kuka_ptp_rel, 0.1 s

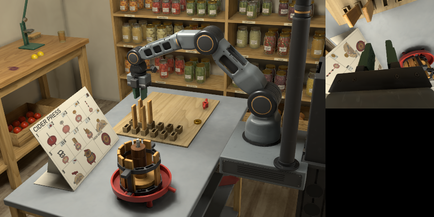R joints 1 40 73 0 68 -87, 612 -12 240, 0 0 -100, -100 8 0, 26. Torso joints 591. Base. Camera -177 1420 971, 39 -81 -44, -91 -41 -5

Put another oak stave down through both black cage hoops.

PTP_REL {A1 1.21, A2 1.75, A3 -0.89, A4 0.19, A5 -0.97, A6 -2.71}
